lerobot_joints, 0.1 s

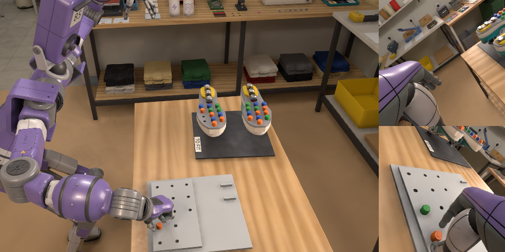R joints 108 90 -75 75 125 -68 -64, 459 -523 38, 2 2 -100, 75 67 3, 15, tips 15 26 124, 15 68 126, 7 44 74, -10 40 66. L joints 160 70 -67 104 95 -111 35, 422 330 358, 0 0 -100, -100 0 0, 96, tips 15 12 123, 21 -106 124, 4 -106 125, -13 -107 122. Torso joints 295. Base. Camera 494 -1205 911, 7 79 -60, 100 -10 -1
{"right_j1.pos": 107.8, "right_j2.pos": 90.3, "right_j3.pos": -75.4, "right_j4.pos": 75.2, "right_j5.pos": 125.1, "right_j6.pos": -68.1, "right_j7.pos": -64.4, "right_grip.pos": 16, "right_thumb_x.pos": 14.9, "right_thumb_y.pos": 25.7, "right_thumb_z.pos": 124.4, "right_index_x.pos": 15.1, "right_index_y.pos": 68.0, "right_index_z.pos": 125.5, "right_middle_x.pos": 6.6, "right_middle_y.pos": 43.7, "right_middle_z.pos": 73.5, "right_ring_x.pos": -9.9, "right_ring_y.pos": 40.0, "right_ring_z.pos": 66.2, "left_j1.pos": 159.7, "left_j2.pos": 69.6, "left_j3.pos": -66.8, "left_j4.pos": 104.0, "left_j5.pos": 94.7, "left_j6.pos": -110.8, "left_j7.pos": 35.1, "left_grip.pos": 100, "left_thumb_x.pos": 15.1, "left_thumb_y.pos": 12.0, "left_thumb_z.pos": 123.1, "left_index_x.pos": 21.1, "left_index_y.pos": -105.7, "left_index_z.pos": 124.2, "left_middle_x.pos": 4.0, "left_middle_y.pos": -106.2, "left_middle_z.pos": 125.3, "left_ring_x.pos": -12.5, "left_ring_y.pos": -106.9, "left_ring_z.pos": 121.5, "t1.pos": 294.7, "forward.pos": 0.0, "left.pos": 0.0, "turn_left.pos": 0.0}

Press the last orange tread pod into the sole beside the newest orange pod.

{"right_j1.pos": 107.5, "right_j2.pos": 90.2, "right_j3.pos": -75.6, "right_j4.pos": 75.2, "right_j5.pos": 125.3, "right_j6.pos": -67.6, "right_j7.pos": -64.7, "right_grip.pos": 10, "right_thumb_x.pos": 14.9, "right_thumb_y.pos": 29.8, "right_thumb_z.pos": 124.4, "right_index_x.pos": 15.1, "right_index_y.pos": 62.9, "right_index_z.pos": 125.5, "right_middle_x.pos": 6.6, "right_middle_y.pos": 43.7, "right_middle_z.pos": 73.7, "right_ring_x.pos": -10.0, "right_ring_y.pos": 40.8, "right_ring_z.pos": 65.8, "left_j1.pos": 159.7, "left_j2.pos": 69.6, "left_j3.pos": -66.8, "left_j4.pos": 104.0, "left_j5.pos": 94.7, "left_j6.pos": -110.8, "left_j7.pos": 35.1, "left_grip.pos": 100, "left_thumb_x.pos": 15.1, "left_thumb_y.pos": 12.0, "left_thumb_z.pos": 123.1, "left_index_x.pos": 21.1, "left_index_y.pos": -105.7, "left_index_z.pos": 124.2, "left_middle_x.pos": 4.0, "left_middle_y.pos": -106.2, "left_middle_z.pos": 125.3, "left_ring_x.pos": -12.5, "left_ring_y.pos": -106.9, "left_ring_z.pos": 121.5, "t1.pos": 294.7, "forward.pos": 0.0, "left.pos": 0.1, "turn_left.pos": 0.0}
